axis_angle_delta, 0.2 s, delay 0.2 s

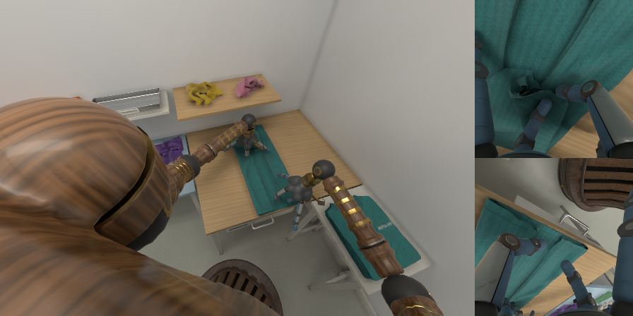R 544 65 860, -22 27 -94, -62 70 35, 44, tips 0 -32 179, 144 0 159, 0 32 179, -146 0 158. L 744 423 801, 7 5 -100, -83 -56 -9, 18, tips 0 18 177, 145 0 158, 0 -19 178, -146 0 158. Base. Head 35 52. Camera 99 45 1698, 50 35 -79, 57 -82 0

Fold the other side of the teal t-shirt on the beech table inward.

right position: 0.0 0.0 0.0; gripper: 4.4; thumb: 0.0 -0.1 0.0; index: 0.3 0.0 -0.3; middle: 0.0 0.0 0.0; ring: 0.0 0.0 0.0
left position: -0.1 -0.1 -0.2; rotation: -0.09 0.99 -0.09 0.1; gripper: 0.0; thumb: 0.0 -1.4 -0.8; index: -1.1 0.0 0.9; middle: 0.0 2.3 -1.4; ring: 1.2 0.0 0.9
base: 0.0 0.0 0.0
